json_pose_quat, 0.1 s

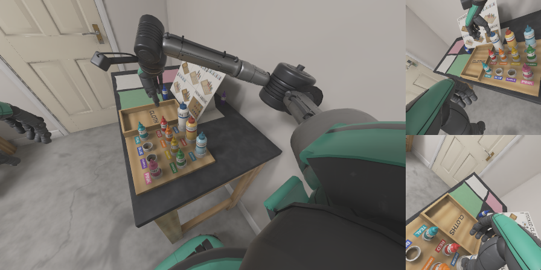R 557 -159 230, 3 -10 -99, 100 -6 4, 46, tips 15 16 124, 21 77 126, 4 77 125, -13 78 122, -27 80 109. L 462 140 246, 1 0 -100, -71 70 -1, 42, tips 15 -18 125, 22 -75 126, 4 -75 125, -12 -75 122, -28 -78 109. Base. Head -35 40. Camera 120 -48 487, 55 -43 -71, -56 -82 7
{"right": {"position": [0.557, -0.159, 0.230], "rotation": [0.050, 0.729, 0.683, -0.023], "gripper": 0.046, "thumb": [0.015, 0.016, 0.124], "index": [0.021, 0.077, 0.126], "middle": [0.004, 0.077, 0.125], "ring": [-0.013, 0.078, 0.122], "little": [-0.027, 0.080, 0.109]}, "left": {"position": [0.462, 0.140, 0.246], "rotation": [0.002, -0.385, 0.923, -0.002], "gripper": 0.042, "thumb": [0.015, -0.018, 0.125], "index": [0.022, -0.075, 0.126], "middle": [0.004, -0.075, 0.125], "ring": [-0.012, -0.075, 0.122], "little": [-0.028, -0.078, 0.109]}, "base": [0.000, 0.000, 0.000], "head": [-0.602, 0.699]}

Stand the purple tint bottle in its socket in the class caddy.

{"right": {"position": [0.531, -0.198, 0.233], "rotation": [0.054, 0.713, 0.698, -0.040], "ring": [-0.013, 0.077, 0.122]}, "left": {"position": [0.462, 0.139, 0.246], "thumb": [0.015, -0.019, 0.125], "index": [0.022, -0.076, 0.126]}, "base": [0.000, 0.000, 0.001]}
